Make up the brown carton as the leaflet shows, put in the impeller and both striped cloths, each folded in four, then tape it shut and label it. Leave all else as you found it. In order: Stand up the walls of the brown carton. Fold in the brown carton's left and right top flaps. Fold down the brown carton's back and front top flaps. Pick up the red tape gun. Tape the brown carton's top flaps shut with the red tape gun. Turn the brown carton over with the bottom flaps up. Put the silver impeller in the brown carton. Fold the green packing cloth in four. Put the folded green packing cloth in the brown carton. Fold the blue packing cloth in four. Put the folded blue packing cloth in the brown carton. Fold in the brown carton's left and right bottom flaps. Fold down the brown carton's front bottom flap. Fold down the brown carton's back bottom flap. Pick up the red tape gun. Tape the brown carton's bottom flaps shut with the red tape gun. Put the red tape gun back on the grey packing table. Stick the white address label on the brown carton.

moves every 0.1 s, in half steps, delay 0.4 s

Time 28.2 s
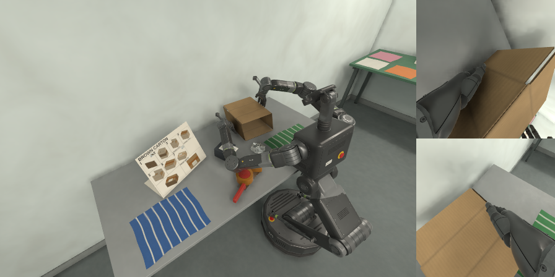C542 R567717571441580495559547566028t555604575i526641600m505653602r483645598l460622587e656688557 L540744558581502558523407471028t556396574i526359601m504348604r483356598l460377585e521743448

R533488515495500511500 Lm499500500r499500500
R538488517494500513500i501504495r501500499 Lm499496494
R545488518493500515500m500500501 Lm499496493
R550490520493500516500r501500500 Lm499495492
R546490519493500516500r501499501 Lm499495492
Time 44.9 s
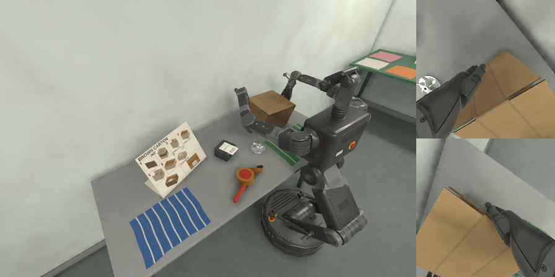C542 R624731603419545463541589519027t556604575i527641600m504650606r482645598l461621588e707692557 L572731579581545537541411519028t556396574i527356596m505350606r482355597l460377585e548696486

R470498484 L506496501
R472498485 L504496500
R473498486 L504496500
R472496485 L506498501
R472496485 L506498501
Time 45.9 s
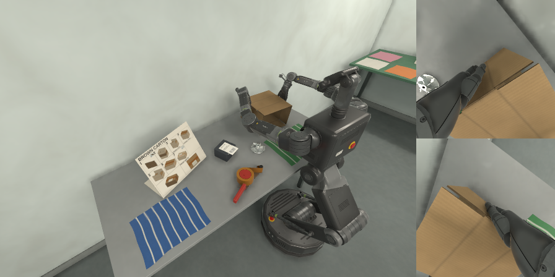C542 R615731598419545463541589519027t556604574i527641600m504650606r482645598l461621588e702692557 L574731580581545537541411519028t556396574i527356596m505350606r482355597l460377585e549695488

R490498493i500502497m500503495 L508496501m499497496
Ri500502497m501503495
Ri500502496m501503495l499502497 L505498498m499499497
Ri500502496m501503494l499502496 Lm500499498
Ri501502496m500503494l499503496 Lm500499497
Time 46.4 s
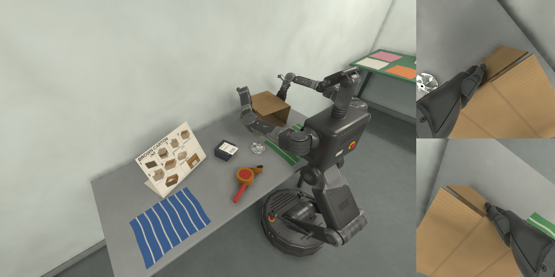C542 R612731597419545463541589519028t556604574i527642599m504651605r482645598l461621588e700692558 L576731581581545537541411519029t556396574i527356596m505348604r482355597l460377585e551695488

Ri501502495m500500498l499503495 Lm500499497
R495498496m500500499l500502496 L503498499m499500497
R494498495i500501497m500500499l500500499 L506498501
R494488495i500500501 L506488501r500501501
R494472493i499498504l500501498 L507470499t502501500m500502500
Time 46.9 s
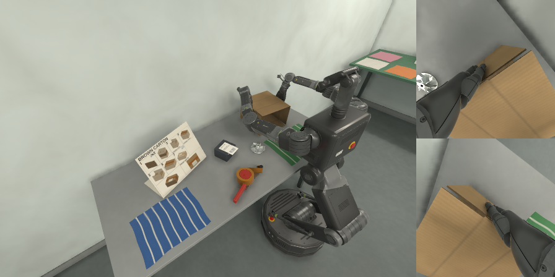C542 R611731597419545463541589519029t556604574i527643598m505653603r482645598l460622587e700692558 L576731581581546537542411519030t556396574i527356596m505346602r482355597l460377585e551695489

R498458490505500504500i500499502 L507458494506500501500t502501501i499501502m500501502
R502456481514500508500r500500499 L514454484517500506500t500500501r500502502
R508458473524500511500m500500501r500499500l499502497 L518460475525502509500t502501501i499502502r500502503e452514461
R509460469527500512500t499500500 L519462471529502509500t499500501i500501501m501501502l500501501e449514457
R509464469527500514500r500499501l499502497 L519464473529502509500t498500501m501501502r501502503l500500501
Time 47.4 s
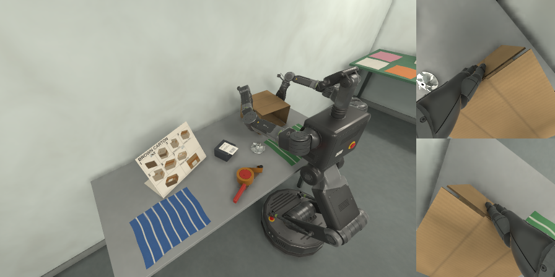C542 R611728597419545463541589519029t556604574i527643597m505654601r482645597l461622587e700692558 L577728581581546537542411520030t556396573i527355595m504347599r482354596l460377584e551694489

R509468471525498513500m499500500l499502497 L518470475528502510500i500502502m501502504
R508472473525498513500m500498502r500499502l499501496 L518472475528502510500i500502502m501501503
R508472473525500513500t500499501i499499501l499502496e549492485 L518472475528502510500t499500501
R509476471527500514500t501499501m500499501 L519474473529502509500t498500501
R509476471527498514500t502499501i499499502r500499501l500500501 L519478473528502510500t499500501i500502502m500504504l500500499
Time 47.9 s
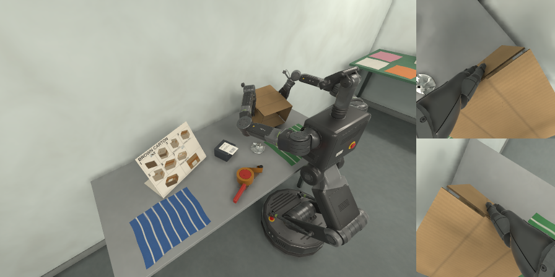C542 R613720592415545472534587536029t554605574i527644596m505654601r482645597l460622586e711690556 L580719576577545546550413502030t556396574i527356596m504346601r482355597l460377585e541696481

R509482471527498514500m499499500l501499503 L518482475528502510500
R510482472527498514500m499499500 L519484478528502510500m500503503l500500499
R508486473527498514500i500497503m499498501 L520486476529502509500m501500499
R508490473527498514500i500496504r500499502 L518488475529502509500m501500500
R508492473527498514500t502499501i500497503m500498502 L518492475528502510500l500500501
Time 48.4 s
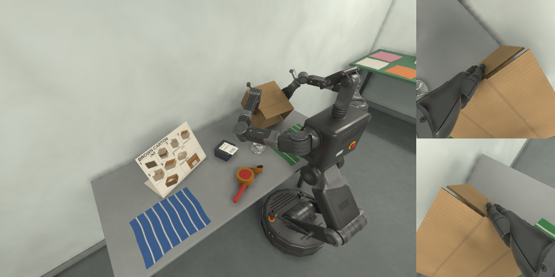C542 R616714587411541482525580555030t554604574i527644596m505654601r482645597l459624583e724688552 L582714571572542555558421484029t555396574i526357597m504347603r482355598l460377585e534699472

R508494473525498513500i500499501 L517494477528502510500
R507496475527498514500 L517498477528502510500m500501501
R507500475527498512500t502499501 L516502479528502510500t500501501i501502502
R507504475527498512500 L518506480528502510500
R507506475527498514500t503499500 L516506479528502510500i501502503m500501501e496528474
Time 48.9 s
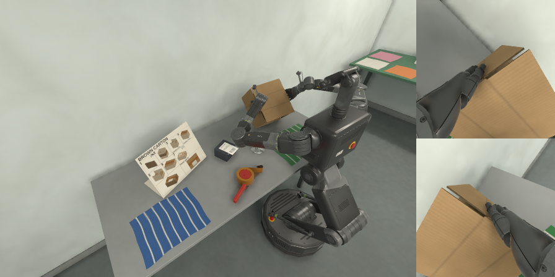C542 R619712582407535490518568571029t555604575i527643597m504653601r482645597l460623585e733690547 L585712566568536564566432467029t555396574i526357597m505346601r482355598l460377585e530703465

R506508476527498514500t501499500m500499502 L516508479528504510500t500500501m500501501r500501501
R504512476527498514500 L515512481528504510500t499500501
R504514477526498511500t500499501r500499500 L517514481526504510500t500500501i500502502
R501514478524498511500m500499502 L516514483525502509500t501500500i500501501e516552474
R500510480521498512500r500500499e510542478 L514512484523502508500e520556474
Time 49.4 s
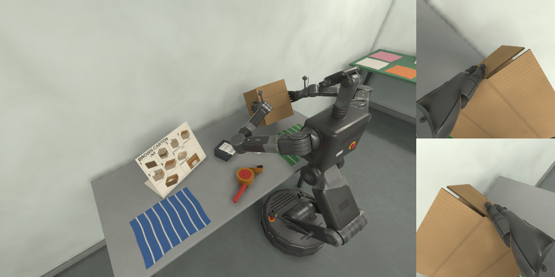C542 R622713577404526497512552585030t557604574i527644597m504653601r482645598l460623585e741692542 L588713562565527571572448454030t555396575i527357597m505346602r483355598l460377585e529710459

R500506485514498508500r500499500e506542481 L511508490517502506500e517544481
Ri500498501m500499501r500498501l500498502 Lt502501501i501502502m500501502r501501501e510522492
Rm500500501l500500499
Rr500500501l500499501 Lt502501501m500502502
R494498495i500498502r500499502l500500499 Lm500501500
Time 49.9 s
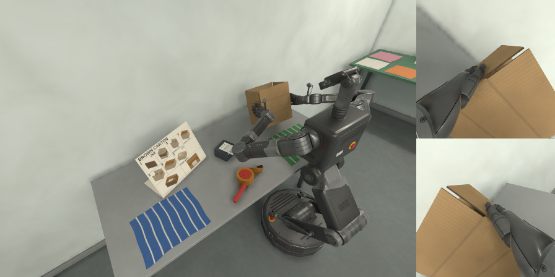C542 R624716574402518502508536593030t556603574i527644597m504654602r482645596l460623585e745697537 L590716559563519575576464446029t555396574i526356597m504346601r482355597l460377585e531720452

R494500495m501500500r500498503
Rt501500500m500501499r500499502e497508497 L505498498t500501501m500501501e503496497
Rr500499502e496516489 L505498498500504500500t499500501m500502503e505490494
Ri500499502m500499501r500499501e495520482 Lt499500501r500501501e509484489
Rr500499501e493522477 Lt499500501e510480487
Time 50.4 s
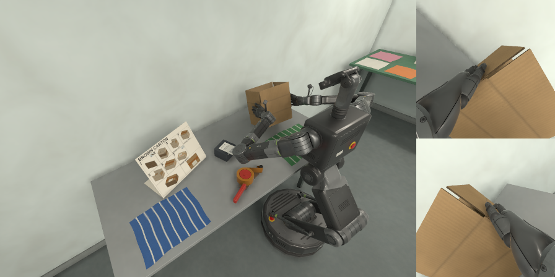C542 R624716574402517502508535593030t556603574i527643596m504654602r482645597l460623585e746701535 L590717558563517576576466445030t557397574i527357597m505346601r483355597l460377585e532723451

Ri500498503e493522473 Lt500500501e511476485
Ri500499502e492520470 Lt499500501e511474485
Rt500499501m500499501e490516469 Le513476486
Rm500499500r500498502e491512472 Lt497499501e512478488
R495498496e493508477 L507498499t498500501m500502502e510482492
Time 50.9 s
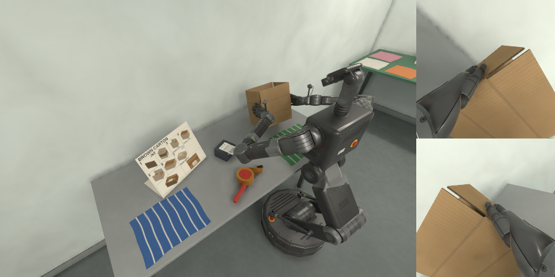C542 R624716574402517502508535593030t556604574i527644596m504654601r482645597l460623585e745704532 L590716558563518576576466445030t556396575i527357597m504346602r482355597l460377585e533721449

Rt499500501i500498502m500499501e494504484 Le507486494
Rm500498502 Lt498500501
Lt501501500
Rt500499501i501499501m500498502 Lt501500500
Rt501499501m500500501r501499502
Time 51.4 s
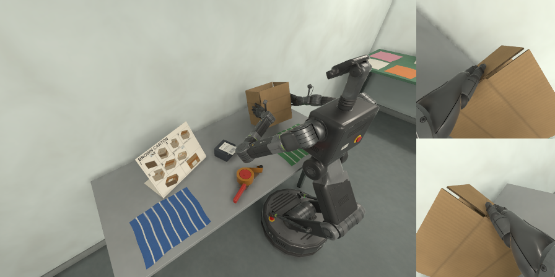C542 R624716574401517502508535593030t555604574i526644597m504654601r482645597l460623585e743707526 L590716558563518576576465445030t555396575i527357597m504347602r482355597l460377585e536715445

R494494495502496501500
Rt499500501m500498503
Rt500500501i501498502m500498502
R493498492504496502500r501498502e494520489 L508498497504504502500t501501500i500502502r500501502
R496500489509496504500m500498502e488550464 L510502493509504504500
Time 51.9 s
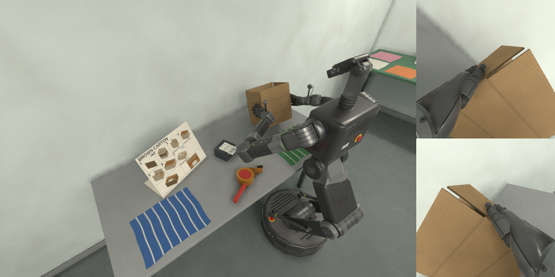C542 R624717574402517502508535593030t555604574i527644596m504654601r482645597l460623585e743707524 L590717558563518576576465445029t555396574i527357597m504347602r483355597l460377585e536714445

R498506486513498506500t501499501e483568444 L512506492514504504500e522532481
R500506485515498507500e482566442 L513506491515504505500t501501501i500502503m500503503r500502502e528540477
R499506487515498507500e482558443 L513506491514504504500t503501501r500503503e530540478
R500508489514498508500e483552446 L512506492515504507500e529536480
R499510488514498508500r500498502e483544451 L514508493515502505500t501501501r499501500e531536479
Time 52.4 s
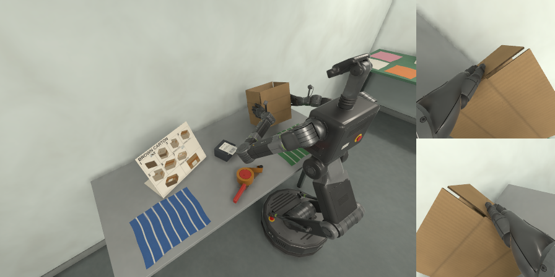C542 R624717573401516502507532595030t556604574i527644596m504654601r482645597l460623585e742711522 L590717558563517576577469444029t554396574i527356596m505346602r483355598l460377585e537715444

R499514488515496507500e484538453 L512512492515502505500t501501501i500501501e534536478
R499516488513496506500m500498503e483534455 L512516492514504504500e533534475
R499518488513498506500i500498502e486528459 L512518492513504506500t501501501
R499518488515498507500e489524462 L512518492513504506500r500500501
R499518488515498507500m501499501e489520466 L512518492513504506500t500501501i500502502e539532476
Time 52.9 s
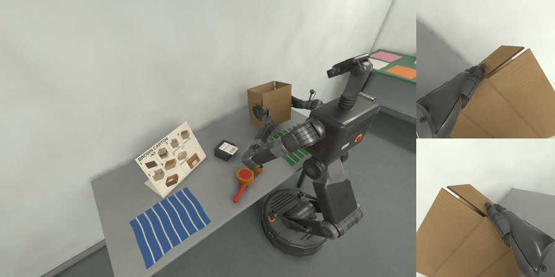C542 R626719571401510504506521598030t557604574i527643597m504654601r482645597l460623585e738724508 L592719556562511578578479441029t556396574i527357597m504347602r482355597l460377585e543724438

R498520490513498506500t500500501e491516472 L511518494514504504500m500503504r500502502
R497520492511498505500i500498502e490512478 L511520496512504503500r500502502
R496520494511498505500t500499500e491510485 L509518500511504505500t500500501
R494518495511496505500t499500501i501498503m500498502e492508490 L506518501511502505500m500503503
R493518497511496505500r501499502 L506518501511502505500t501501501
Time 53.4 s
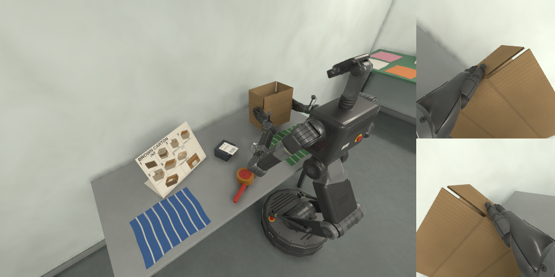C542 R627724570400505505505511599030t556604574i527643597m504654602r482645598l460623585e735731498 L593724554562506578579489439030t555396574i527356596m504347602r482355597l460377585e551732432

R493518497511496505500 L507518499509504504500r501501501
R494514495508498501500 L507514499507504503500
R494510495504498500500t500499500i500499502r501497503
Rt501499500r501496504 Lt501500500m500502503
Rt500500501i500498502r500497503 Lr500501502
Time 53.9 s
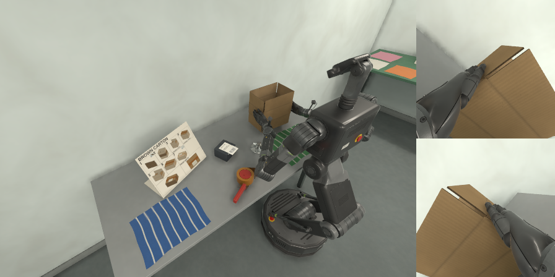C542 R627729569400501505505503600030t556604575i527643597m504654602r482645597l460623585e733734492 L593729554561501579579498439029t555396575i527357597m504347602r482355598l460377585e561738427

Rt499500501i500497503r500499500
Rt499500501 Lm500501501
Rt500500501i500499501 L506500501t501501501r501500500
R493502497t501499500 L506504501
R493506497r500500501 L506506501m501502502
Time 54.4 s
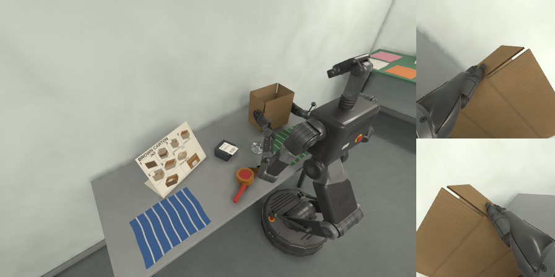C542 R627731569400500505505501600029t555604574i527643597m504653602r483644598l460623585e732735491 L593730554561500579579500439030t556396574i527356597m504346602r482355597l460377585e566740426

R495508498t498500500 L506508501
R495508498t493502501m501498502r500498502 L506508501i500502503m500503503
R495508498t496501501r500499502 L506508501
R493508497t502499501i501498501 L506506501
R493508497t505498500 L506506501i500501501r500501500
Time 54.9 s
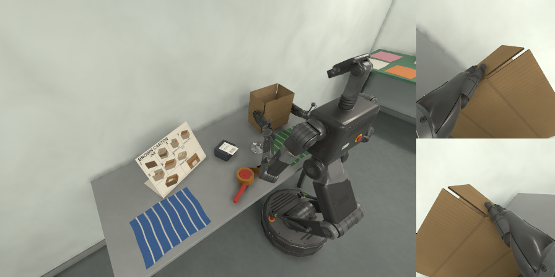C542 R627731569400500505505501600030t557603574i526644597m504653602r482645597l460623585e732735491 L593731554561500579579500439030t556396574i527356596m505346601r483354597l460377585e567741426

R493506497r500496503 L506506501i500502502m500503503r500501501
Ri501497503r500495504 Lt500501501
Ri500498502r500498502 Li500502502r500501501
Rt503499501i500498502r500499501
Rt503499501 Lt500500501m500503504
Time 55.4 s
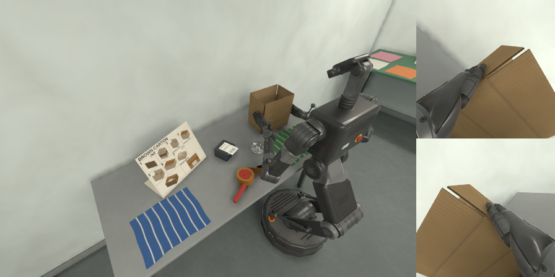C542 R627734569400500505505501600029t554604574i527643596m505653602r483645598l460623585e732735491 L593734554561500579579500439030t556396574i527356597m504346602r483355597l460377585e569742425

Rt501499501i500499502r499499500 L504498502t499500501r499501501
R498498499t501499501 L500498500
R502498501t502499500i500498503r499498502 L496498498t500500501i500502502
R505498502t501499500i500499502 L494498495
R508500506t499500500m500499502r500499502 L490498493m501502502r501500500
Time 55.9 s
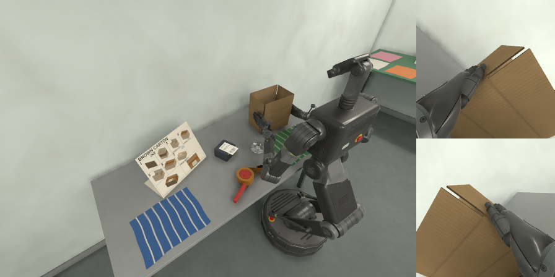C542 R628734569400500505505500600029t557603574i527643597m505653602r483645597l460623585e732735491 L593734554561500579579500439030t556396574i527356597m504347602r483355597l460377585e569742425

R512498508t498501500m500500501r500501500 L484500493t498499499
R517498510t498501500i500501499m500501499r501502499 L480500491i500499499m500499499
R520498509i500501498 L475500491t501500499i500498498m500498497
R518500508 L478498490r500499500
R511500505m500501499r500501498 L485498493t501500500m500499498
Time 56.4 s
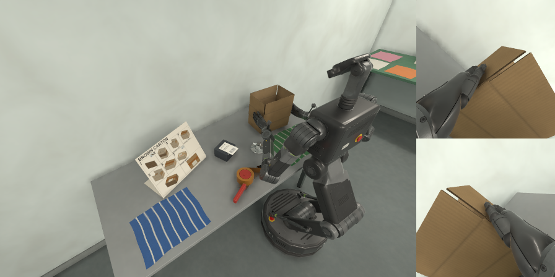C542 R629734570400500504504500600029t557603575i527642599m505652604r482643599l460623585e733734492 L592734553562500578578500438028t556396575i527358598m505349605r482356598l460377585e568741424

Lm500499499
Rr500500499
Rr500499501 Lt501500500
hold
hold
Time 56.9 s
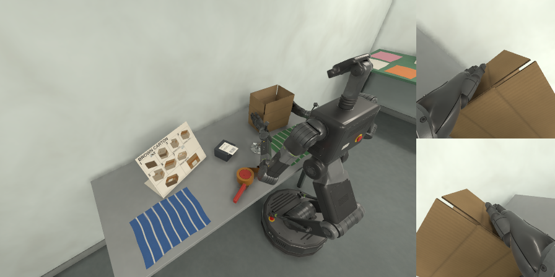C542 R633734572400500504504500600030t556604575i527643597m505654602r483645597l460623585e737731494 L588734551562500578578500438029t556396574i527356597m505347602r483355597l460377585e565740422

L497500501t499500500
R497500501 L497502501
hold
R497500501
Lt498499500
Lt501500500
Lt501500500
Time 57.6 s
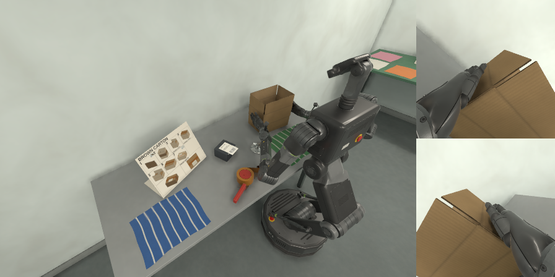C542 R633734572400500504504500600030t556604575i527643597m505654602r483645598l460623585e737731494 L588734551562500578578500438030t557397574i527356597m505347602r483355598l460377585e565740422

R501486503493498501500 L494484499496504494500t500500501
R506464507479492502500 L490464498488508484500t499500500
R509446509469488501500 L483446499480510476500e397442519
R508442510466488502500e548434559 L483444499477512472500e402434522
R510442511464488501500e544430559 L483444499477514472500e409430523
